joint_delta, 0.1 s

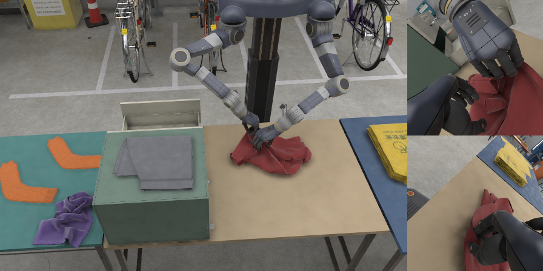R joints 57 78 -126 104 96 -35 -51, 349 -143 888, 0 -9 -100, 3 100 -9, 0, tips 16 44 122, 22 59 125, 5 57 124, -13 53 122, -27 55 109. L joints 13 50 -76 68 77 -56 -48, 458 -90 892, 0 -5 -100, -1 100 -5, 36, tips 15 -21 124, 21 -73 125, 4 -72 125, -12 -73 122, -27 -75 110. Torso joints 679. Base. Camera 1654 -415 2181, -70 2 -71, 5 100 -2

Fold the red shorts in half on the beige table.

R500500500500501500499500t501514494i499489496m499497499r500500500l500500500 L490485498488492517493501t500500500i500501500m500499500r500500500l500500500 B500500500
